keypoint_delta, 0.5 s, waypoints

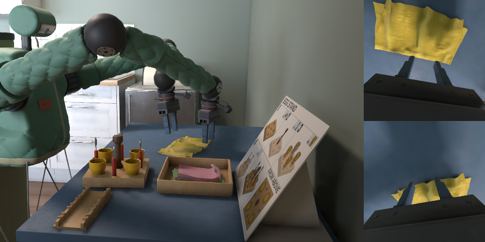R 111 367 1336, -2 100 2, -47 1 -88, 52. L -37 345 1382, 14 99 -7, -44 0 -90, 50. Base. Camera 419, 0 22 98, 100 -2 0

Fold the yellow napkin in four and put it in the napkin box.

R500500500 L513515502531491488528491479 B500500500
